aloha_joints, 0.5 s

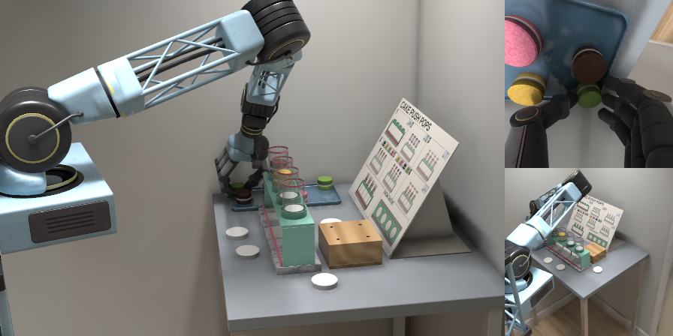R joints 5 71 57 96 -55 38 -103, 621 466 38, -11 35 -93, -98 13 16, 37, tips 0 -30 175, 30 31 178, 0 31 178, -30 28 177. Torso joints 619. Base. Camera -35 -1367 761, 34 88 -33, 93 -37 -4
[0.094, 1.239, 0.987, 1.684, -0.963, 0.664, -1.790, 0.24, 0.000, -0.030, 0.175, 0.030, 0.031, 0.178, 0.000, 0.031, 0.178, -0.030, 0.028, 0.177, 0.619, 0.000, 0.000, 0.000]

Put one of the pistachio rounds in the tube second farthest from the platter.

[0.170, 1.143, 1.071, 1.777, -0.997, 0.681, -1.594, 0.14, 0.000, -0.029, 0.175, 0.030, 0.028, 0.177, 0.000, 0.026, 0.177, -0.030, 0.028, 0.177, 0.620, 0.000, 0.000, 0.000]
